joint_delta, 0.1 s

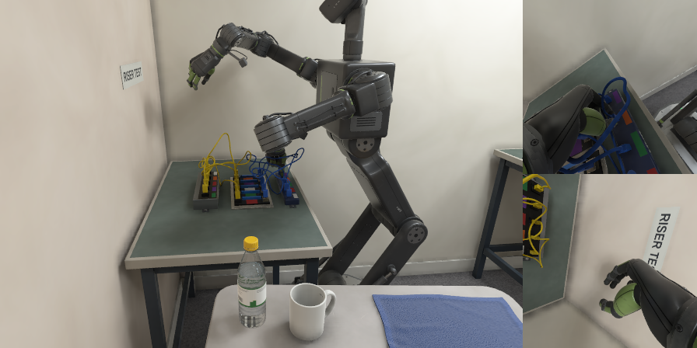R joints 120 38 -98 103 70 -86 7, 541 -211 406, 27 -67 -69, 78 57 -25, 29, tips 15 25 125, 24 68 126, 6 69 126, -10 40 66, -21 39 60. L joints 72 10 -108 111 62 -42 18, 232 -124 51, -12 3 -99, 6 100 2, 0, tips 15 -40 124, 16 -57 126, 7 -45 63, -11 -43 56, -22 -42 51. Torso joints 458. Base. Camera 520 1189 553, -14 -93 -35, -99 16 -1

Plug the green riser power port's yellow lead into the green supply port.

R501500500500501499500501t500500500i500500500r500500500l500500500 L501500501502500496502500t503474488i505526487m500500502r500500501l500501501 B500500500
